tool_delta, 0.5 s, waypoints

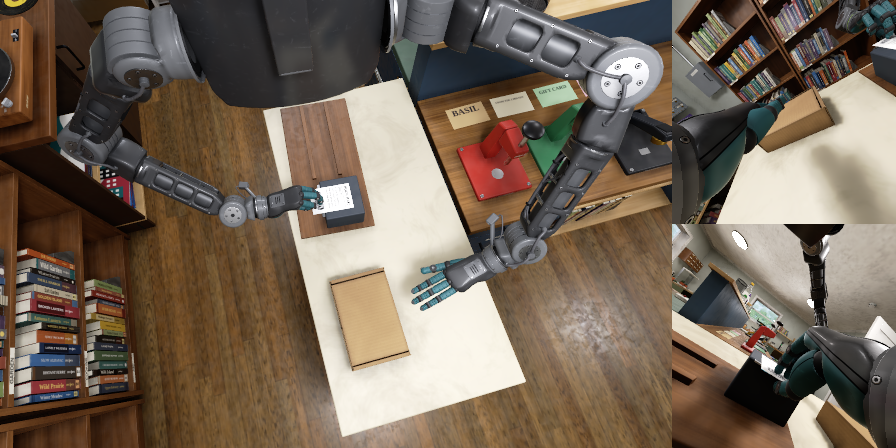R -78 979 422, 71 69 13, 68 -72 12, 10, tips 15 34 124, 24 58 126, 6 60 125, -10 41 66. L 249 958 189, -23 97 -11, 86 25 44, 28, tips 56 -104 74, 26 -141 100, 4 -153 102, -18 -145 97. Camera 1065, -2 94 34, 100 2 0

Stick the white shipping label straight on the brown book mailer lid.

R500502498500500500490t500509498i498493498m500495499r500500498 L500500500500500500501t501500501i501497496m500500500r500500500
